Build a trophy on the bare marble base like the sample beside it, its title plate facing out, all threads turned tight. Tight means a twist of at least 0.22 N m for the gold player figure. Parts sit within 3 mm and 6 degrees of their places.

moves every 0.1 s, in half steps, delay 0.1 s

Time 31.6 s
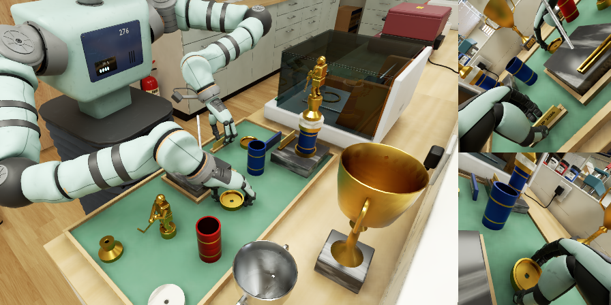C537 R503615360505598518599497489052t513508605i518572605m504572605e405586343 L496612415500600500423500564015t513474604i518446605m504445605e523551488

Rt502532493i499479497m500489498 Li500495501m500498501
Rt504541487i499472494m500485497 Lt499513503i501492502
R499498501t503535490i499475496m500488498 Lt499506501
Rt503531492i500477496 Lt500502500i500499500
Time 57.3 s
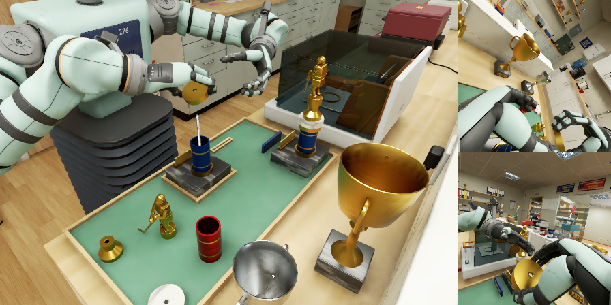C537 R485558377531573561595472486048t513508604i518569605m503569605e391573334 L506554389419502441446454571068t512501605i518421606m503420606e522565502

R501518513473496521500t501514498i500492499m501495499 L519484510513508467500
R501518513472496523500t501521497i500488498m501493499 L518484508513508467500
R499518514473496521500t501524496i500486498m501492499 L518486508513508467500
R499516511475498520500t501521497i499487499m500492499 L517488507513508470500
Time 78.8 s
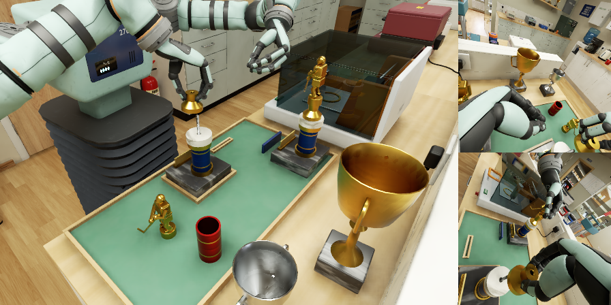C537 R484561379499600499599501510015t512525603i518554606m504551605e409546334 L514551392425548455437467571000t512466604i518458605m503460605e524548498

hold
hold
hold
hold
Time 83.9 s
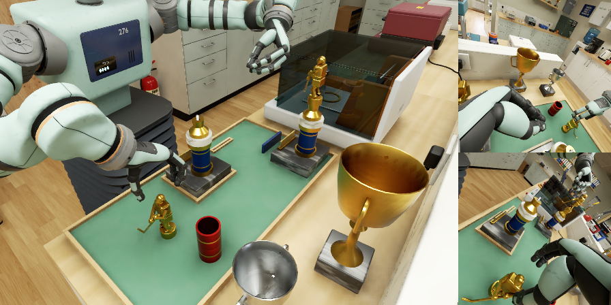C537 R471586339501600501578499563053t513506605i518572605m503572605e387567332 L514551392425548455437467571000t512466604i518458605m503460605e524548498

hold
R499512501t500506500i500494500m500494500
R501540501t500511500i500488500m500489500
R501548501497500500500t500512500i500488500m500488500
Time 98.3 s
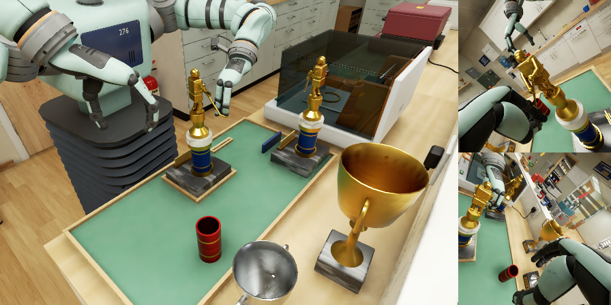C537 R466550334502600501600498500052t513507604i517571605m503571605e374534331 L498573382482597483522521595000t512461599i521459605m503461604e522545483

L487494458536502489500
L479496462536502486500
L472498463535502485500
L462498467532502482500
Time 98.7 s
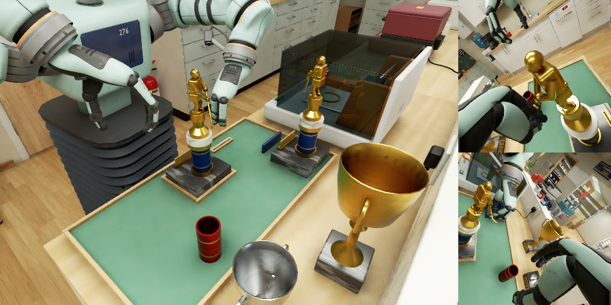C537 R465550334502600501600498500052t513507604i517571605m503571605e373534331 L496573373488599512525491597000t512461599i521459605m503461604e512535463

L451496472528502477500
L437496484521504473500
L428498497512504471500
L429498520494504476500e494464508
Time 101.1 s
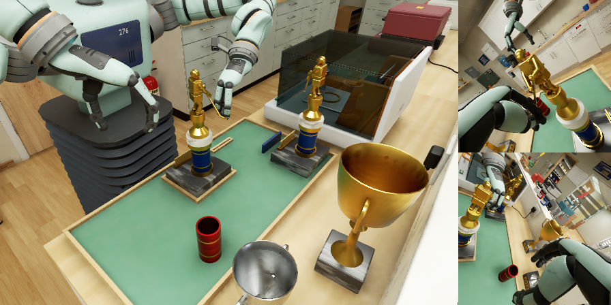C537 R466550334502600501600498500052t513507604i517571605m503571605e374535331 L498573382482597484522520596000t512454601i520462602m502459606e521531484

L485496460536502489500t503483488i497514494m502509494
L478498461536502486500t503485490i497510495
L471498462535502485500t504478483i497514491m501511492
L459498467532502482500t504479484i498518488m500511493
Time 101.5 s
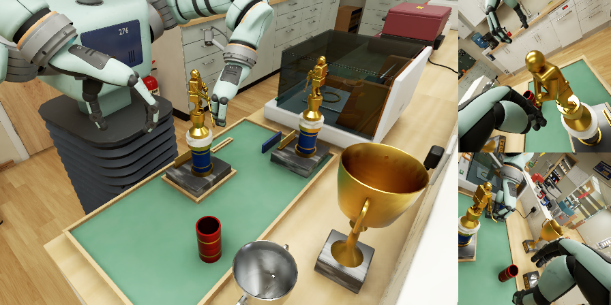C537 R466550334502600501600498500052t513507604i517571605m503571605e374535331 L496573373488599512525491597000t513451599i518465602m505461604e511526463

L449498473530502476500m500508496
L436498485521504473500t505485491i500511493m500503499e434490441
L425498500512504471500t503492497i501506496m499500500
L428496521493502474500t502498501i501501498m499497501
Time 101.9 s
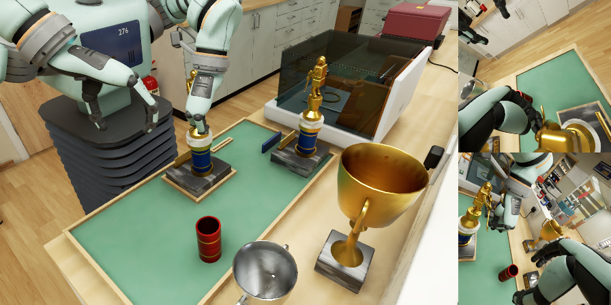C537 R465550334502600501600498500052t513507604i517571605m503571605e374535331 L486573367504594533523467591000t511450598i517468600m504466601e495523447

L438496542477504480500t501506505i503497500m498494502
L456496553468504491500t501513505i503495500m499495503
L474496555463504498500t499512505
L487498555463504501500t499510503m500498502
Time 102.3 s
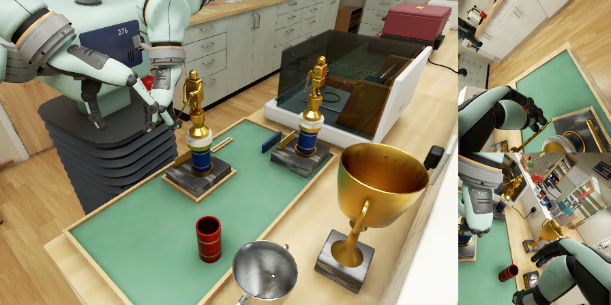C537 R465550334502600501600498500052t513507604i517571605m503571605e374535331 L473573373519596520521476595000t512452601i520464601m503462602e498512454

L494498551464504505500
L501500550464504508500t498509502i501499500
L509500549465504509500
L517498546465504512500t497508504i501499501
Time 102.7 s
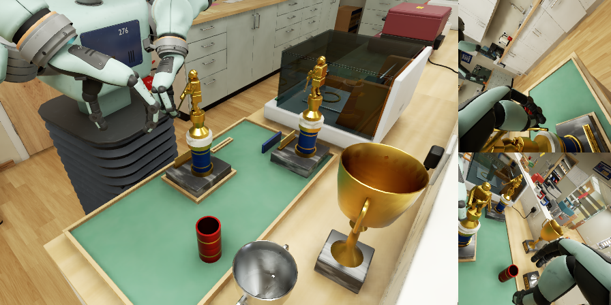C537 R465550334502600501600498500052t513507604i517571605m503571605e374535331 L472573383517598491524505597000t512453601i520462600m503462603e508510470

L526498544465504515500i501499501m500499500
L536500540467504517500t497508503i501499501
L546500534469504520500
L561500520479506524500t497511502i501496501m500495501
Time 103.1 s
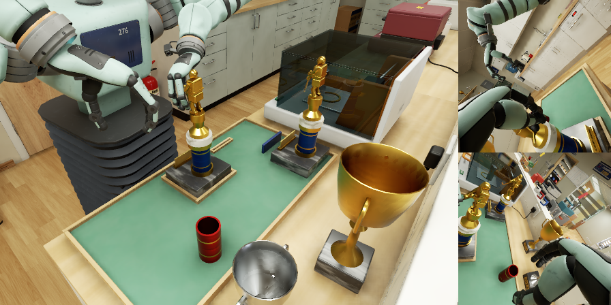C537 R465550334502600501600498500052t513507604i517571605m503571605e374535331 L477573391505594465524533591000t512454602i520462601m503462603e520523489

L569502505490506525500e500486543
L556502488502506520500t496508503i501498501m500496501e474414489
L541500474513504515500e436352431
L539494468518502511500i502499501e406348399
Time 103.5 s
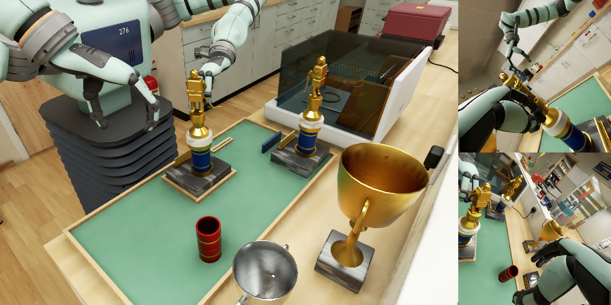C537 R466550335502600501600498500052t513507604i517571605m503571605e374535331 L490574393487590457522545587000t513454601i521461601m504461602e520520497

L535488461522500504500t495509503i501498501e392382382
L525490456533502500500i501498501e392428376
L515492454538502498500e404468384
L504496456539502495500e419496398
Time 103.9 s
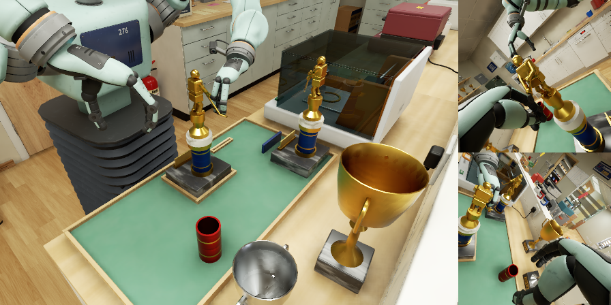C537 R465550334502600501600498500052t513507604i517571605m503571605e374535331 L497573384481595474521530593000t513454603i521461602m503461602e499495474

L497498470526502496500t495509502e450506435
L493500490511500498500e482508471
Li502498501
hold
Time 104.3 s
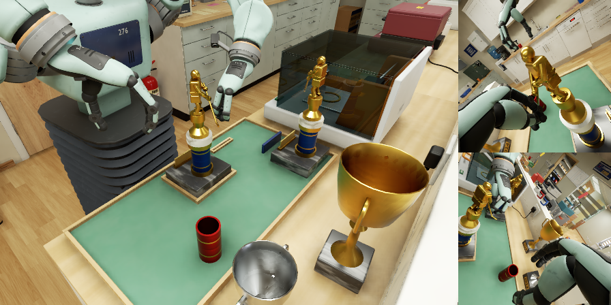C537 R465550334502600501600498500052t513507604i517571605m503571605e374535331 L498573378483598494523510597000t513454602i521460602m503461602e488494460

L497498503t495508502i502499501
Le519510510
Le543520521
L498498504e552526528
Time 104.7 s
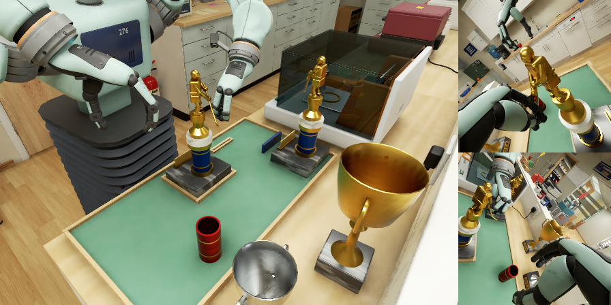C537 R465550334502600501600498500052t513507604i517571605m503571605e374535331 L498573378483598494523510597000t513454602i521461602m503461602e489495461

Le551530527
Le545532524
Le543536521
Le540538518
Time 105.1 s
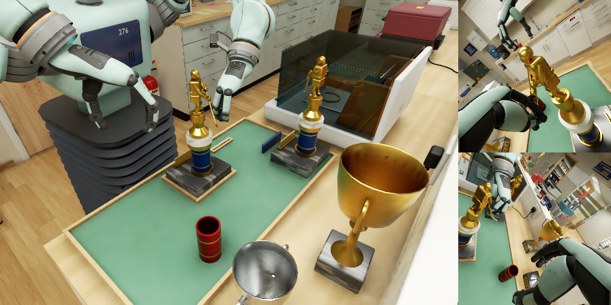C537 R465550334502600501600498500052t513507604i517571605m503571605e374535331 L498573379483598494523510597000t513455602i522460602m503461602e499500468

Le537540518
Le537544518
Le536548516
L499498499504500499500e527546506
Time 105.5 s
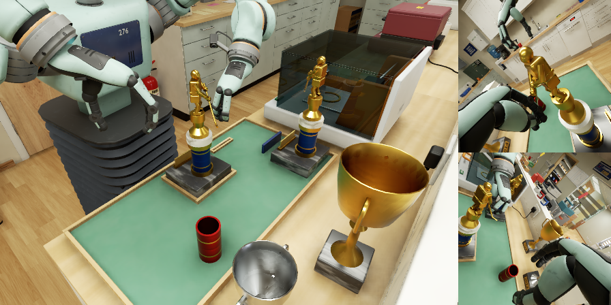C537 R465550334502600501600498500052t513507604i517571605m503571605e374535331 L498573378483598494523510597000t513455602i522461602m503461602e508508472

L494498481517502495500e495528461
L486498467529504490500
L477498459535504488500
L468498459535502485500
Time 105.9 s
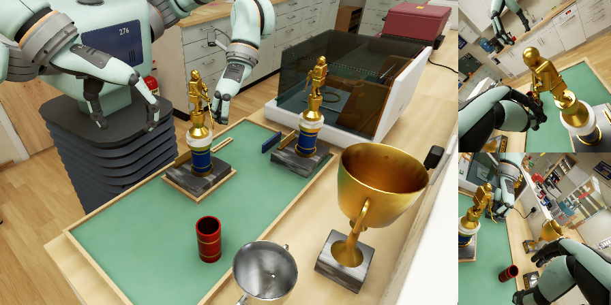C537 R466550335502600501600498500052t513507604i517571605m503571605e374535331 L497573375486599506524497597000t513455602i522461602m503461602e507513466

L458498465532502479500
L448496474528504477500
L434496489520506474500
L428496503510504472500t494507502
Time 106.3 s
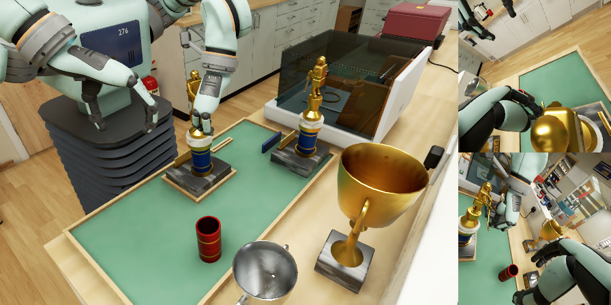C537 R465550334502600501600498500052t513507604i517571605m503571605e374535331 L489574367499595531524470592000t513455602i522461602m503461602e490513447

L438496515498504477500
R501494507499498499500 L456492520489504485500i502501499m500500501
R506484516499490501500 L481480506
R511474528499480501500 L505470490494498500500
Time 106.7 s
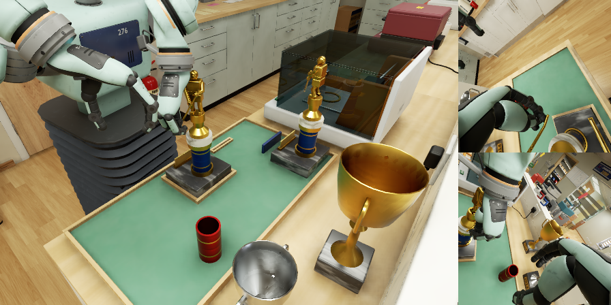C537 R465550334503600501600497501052t513507604i517571605m503571605e374535331 L476573369516593531521466592000t513455602i522460602m503461602e481504447

R516468536500472500500 L529474482486492502500i502498501m500496501
R517466543500468500500 L548480481473486503500m500496501
R517466549499468501500 L560488489469482504500t494507502e544502528
R518468553499466501500 L564494496470480503500e544504531
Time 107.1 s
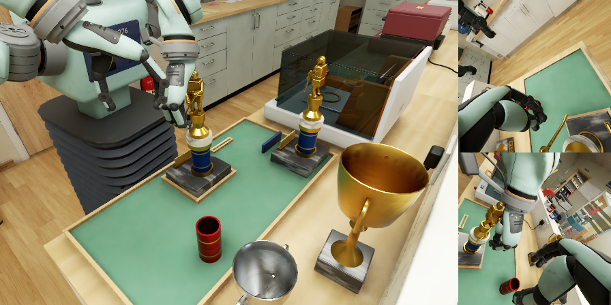C537 R469544341502600501598498520052t513507604i517571605m503571605e381534331 L482568364514597521515477596000t513455602i522460602m504461602e483503449

R521474554500466500500 L568496501470478503500e532498527
R521478554500468500500 L572500503470478503500i501500500e512486522
R520482555500466500500 L578500506471478504500e503484519
R520486555500466500500 L581498513473476506500t494507502e511492515
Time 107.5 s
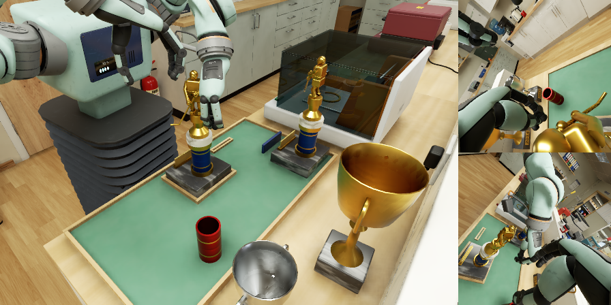C537 R473539353501600500590499544052t513507604i517571605m503571605e392533331 L497568363510600501500499600000t513455602i522459602m504461602e490501455

R521492556500468500500 L585500523475474509500e520498522
R522496558500466500500 L586502539477474510500e529500530
R522500558499466501500 L576504561478474512500t494508502i501499500e530490546
R522504558499468501500 L558508583484472515500
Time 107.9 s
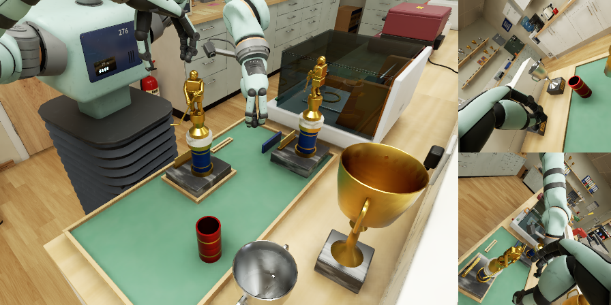C537 R478537364501600500575499566052t513507604i517571605m503571605e403533333 L516569366505598483480517596000t513455603i522460602m504461602e493499461

R520510555500468500500 L524514596489472518500
R517514552500468500500 L493520600493474519500
R515518543499472499500 L472526598497474521500
R511516533499478499500 L460532590503476524500e504482547
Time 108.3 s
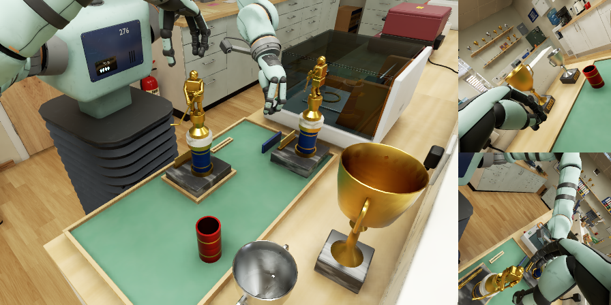C537 R483540376500600500556501583052t513507604i517571605m503571605e414535337 L523573386496596473458523588000t513455603i522459602m504461602e497492475

R505510517500488500500 L452536581507478526500e510494542
L449538572508480527500e511498533
L453536561510484526500e510502523
L458530549512488522500e511504515
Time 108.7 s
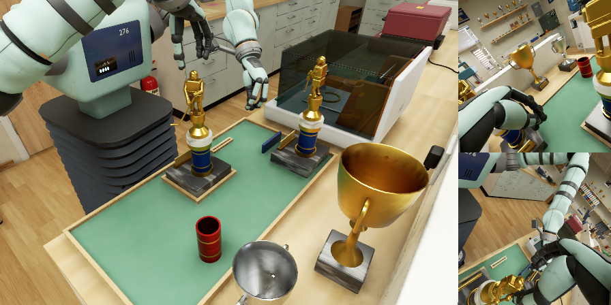C537 R485543380500600499547501588052t513507604i517571605m503571605e418537339 L513581404483595474439511579000t513455603i522459602m504461602e498489485

L473516527508494515500
L491502508
hold
hold
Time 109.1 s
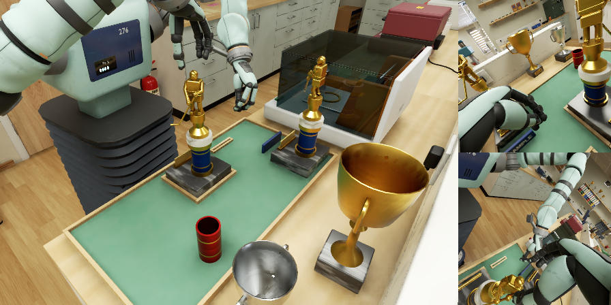C537 R485543380500600499547501588052t513507604i517571605m503571605e418536339 L507585411474594477434500575000t513455603i522459602m504461602e500490488

hold
hold
R497496503
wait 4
Li501500500
hold
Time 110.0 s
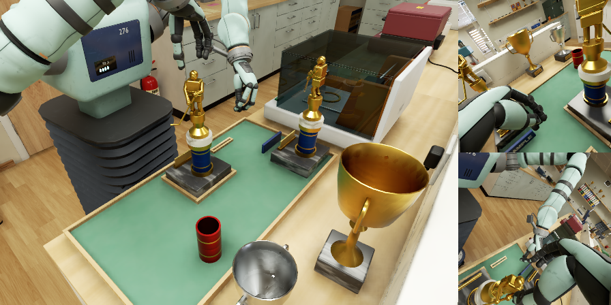C537 R485543380500600499547501588052t513507604i517571605m503571605e418536339 L507585411474594478434500575000t513455603i522459602m504460602e500490488

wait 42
Li501500500
hold
Li501500500
Li501500500
hold
Li501500500
Li501500500
Li500499500
hold
Li500499500
Li501500500
hold
hold
hold
hold
hold
hold
hold
hold
hold
R499508501500490500500t500503500i500498500m500498500
R499522501501480499500t500506500i500495500m500495500 Lt495507502
R500534500501476499500
R500540500501478501500t500505500i500495500m500495500
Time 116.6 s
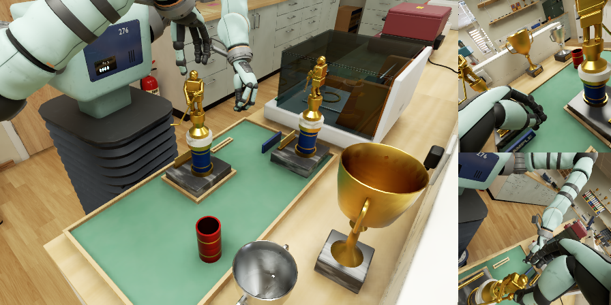C537 R485546380501600500538500593046t513510604i517568605m503569605e419539339 L507585411474594478434500575000t513455603i522459602m504460602e500490488

R500532500500488500500t500504500i500495500m500495500
R499520501t499504500i500495500m500495500
R497508503t499504500i500495500m500495500
Rt500504500i500495500m500495500
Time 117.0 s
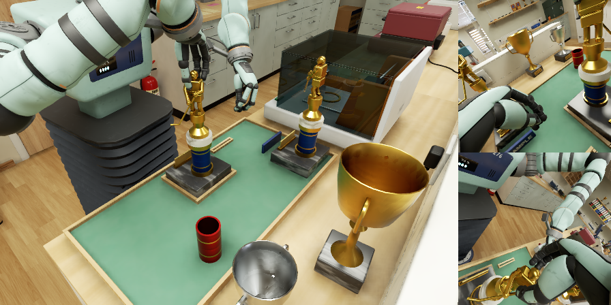C537 R485553380501600500530499595035t513515604i517563605m503563605e419544339 L507585411474594478434500575000t513455603i522459602m504460602e500490488

Rt500504500i500495500m500495500
Rt500504500i500495500m500495500
Rt500504500i500495500m500495500
Rt500504500i500495500m500495500
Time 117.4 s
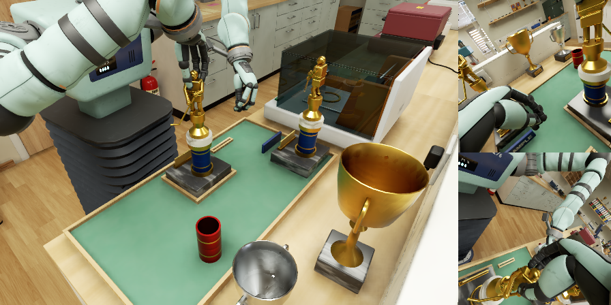C537 R485553380501600500531500595025t513519604i517557605m503557605e419544339 L507585411474594478434500575000t513455603i522459602m504460602e500490488

Rt500504500i500495500m500495500
Rt500504500i500495500m500499500 Lm499497501
Rt500505500i500498500
Rt501509498i500494498m500496498
Rt502523491i500485493m500490496 Li500500501
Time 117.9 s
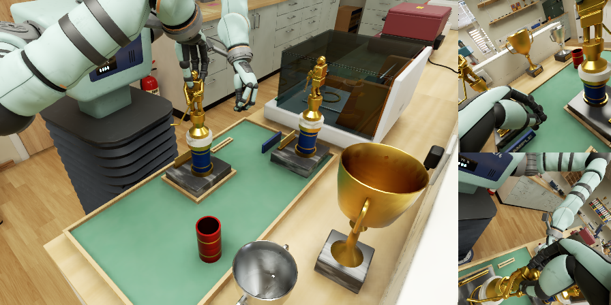C537 R485553380501600500531500595017t513523605i517552606m503554606e419544339 L507585411474594478434500575000t512455603i522459602m503460602e500490488

Rt504535482i499476488m501485493 Li500500501
Rt505536480i499475487m501485493 Lt495508502
Rt505537480i498474487m501484493
Lt495508502m500497502
Rt505536480
hold
Lt495508502
Li499499500
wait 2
Lt496508502
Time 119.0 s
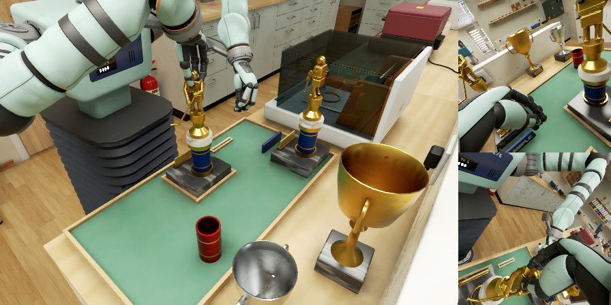C537 R485553380501600500531499595014t513525604i518551605m504553605e419544339 L507585411474594478434500575000t512456603i521459603m503460602e500490488

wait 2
Lt495508502m499497502
Li501500500
hold
R497498503499504501500
R497498503500526500500
R499498501500550500500
R497498500500576500500e463498482
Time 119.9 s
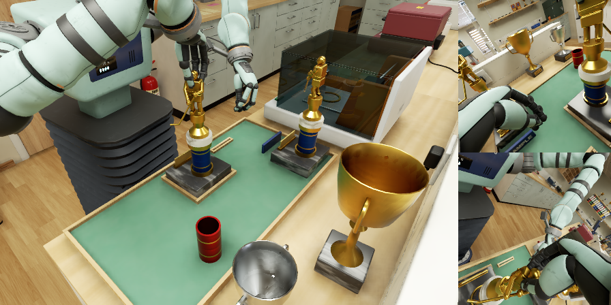C537 R485553380500600500539500592014t512525604i518550605m504552605e418544338 L508585411474594478434500575000t512456603i522459603m503460602e500490488

R497498500500596500500t507537480
R497498500500604500500
R497498500500604500500
R497498500500604500500e487442504 Li499500500
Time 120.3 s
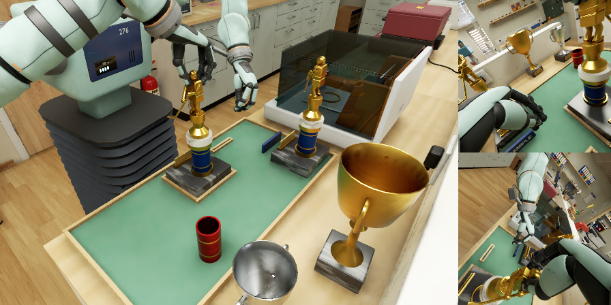C537 R485553380500600500588500548014t511525604i518550605m505553606e408540334 L507585411474594478434500575000t512456603i522459603m503460602e500490488

R496498501500602500500
R497498500500588500500 Lt496508502
R497496500500572500500t511537480i498476488m499483492
R496496501500566500500
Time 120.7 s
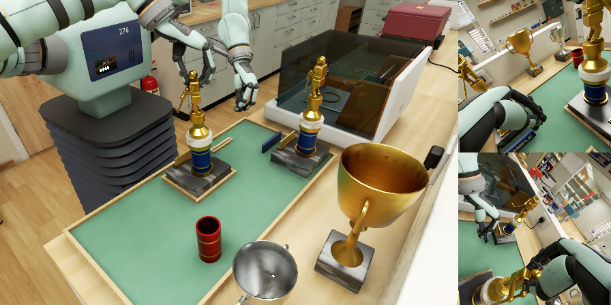C537 R485553380500600500597500477014t508525604i518549605m505554606e408526336 L508585411474594478434500575000t512456603i521459603m503460602e500490488

R496498501500566500500t514537479i498478488m499482491
R494496500499566501500 Lm499496502
R494496500499564501500
R494498500499558501500
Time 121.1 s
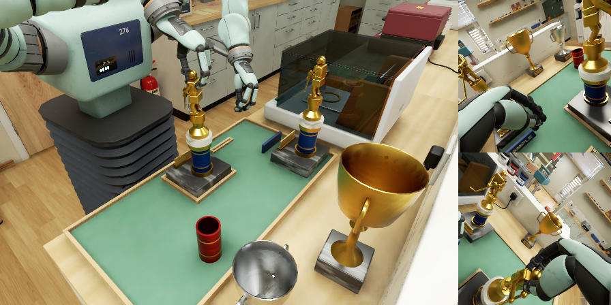C537 R485553380501600501575500434014t507525604i518549605m502555606e413513343 L508585411474594478434500575000t512457603i521459603m503460603e500490488

R493496501499550501500t516538479 Li501500500
R493496501500538500500e521476529
R494498500500526500500
R494498500501514501500
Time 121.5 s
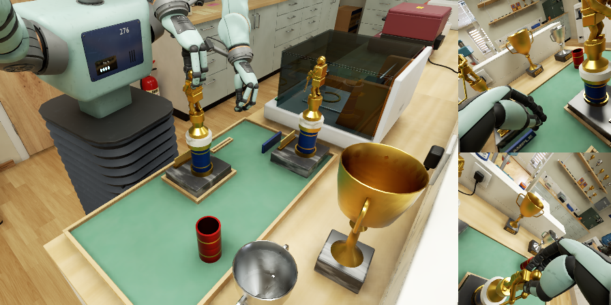C537 R485553380501600500547500412015t507524604i518548604m502555606e418504351 L508585411474594478434500575000t512457603i522459603m503460603e499490488

Rt518539478 Li500499500
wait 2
Li499500500
hold
Rt519539477i498479489 Lt496508501
hold
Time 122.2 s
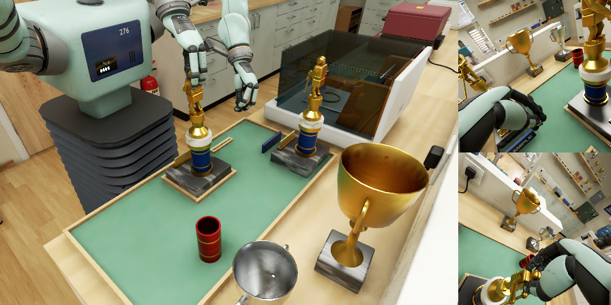C537 R485553380501600500543500410015t507524604i518548604m502555606e418503352 L508585411474594478434500575000t512457603i521459602m503460603e499490488

hold
R494498500499488501500t515534484i498483492m502484494 Lt496506501i500503498m498497501
R494498500499474501500t507514496i499493497m501494498 Lt496513503i501497501m498491503
R494498500500468500500t499500500i499500500m500501500 Lt496526504i502483503m498479504
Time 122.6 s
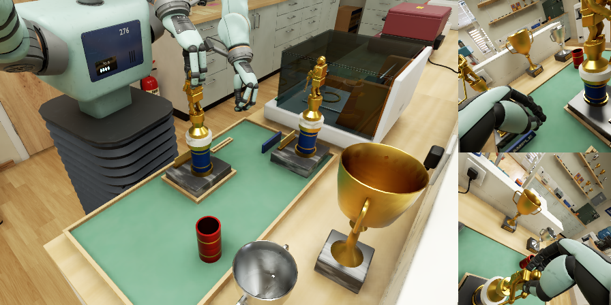C537 R485553380501600500547500412015t508524604i520548604m502555606e418504351 L508585411474594478434500575000t512457602i521460602m502460602e499490488

R496498501501466501500t498499500i496501500m499502500 Lt496535503i501471502m497471503
R497498503501464501500t497498500i499500500m499502500 Lt499529501i500474500m499476500
R496494501500466500500t498497499i499500499m499503500 Lt501517499i499483499m501485499
R496478501500478500500t500494500i499503499m500505500 Lt502507499i498493500
